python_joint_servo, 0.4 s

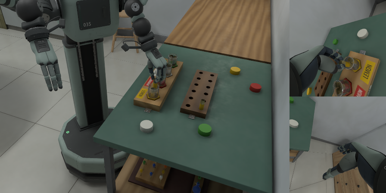R joints 152 51 46 117 62 -4 -29, 492 -265 231, 0 0 -100, 100 0 0, 81, tips 13 -10 103, 18 89 104, 3 90 105, -11 90 102. L joints 139 5 41 119 51 7 27, 483 103 111, -1 1 -100, -97 -26 1, 11, tips 13 -27 104, 20 -50 105, 5 -50 105, -9 -35 51. Torso joints 668. Base. Camera 1187 -352 667, -68 40 -61, 48 87 3
right.servo_j([2.654, 0.882, 0.803, 2.037, 1.077, -0.063, -0.507])
right.gripper.move(0.081)
right.move_thumb(0.013, -0.010, 0.103)
right.move_index(0.018, 0.089, 0.104)
right.move_middle(0.003, 0.090, 0.105)
right.move_ring(-0.011, 0.090, 0.102)
left.servo_j([2.418, 0.088, 0.724, 2.085, 0.891, 0.118, 0.479])
left.gripper.move(0.011)
left.move_thumb(0.013, -0.027, 0.104)
left.move_index(0.020, -0.050, 0.105)
left.move_middle(0.005, -0.050, 0.105)
left.move_ring(-0.009, -0.035, 0.051)
torso.move(0.668)
base.move(0.000, 0.000, 0.000)

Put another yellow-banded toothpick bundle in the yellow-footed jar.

right.servo_j([2.655, 0.880, 0.804, 2.039, 1.078, -0.063, -0.504])
left.servo_j([2.355, -0.066, 0.750, 1.954, 1.053, -0.060, 0.832])
left.gripper.move(0.000)
left.move_thumb(0.013, -0.031, 0.103)
left.move_index(0.020, -0.048, 0.105)
left.move_middle(0.005, -0.047, 0.104)
left.move_ring(-0.009, -0.034, 0.051)
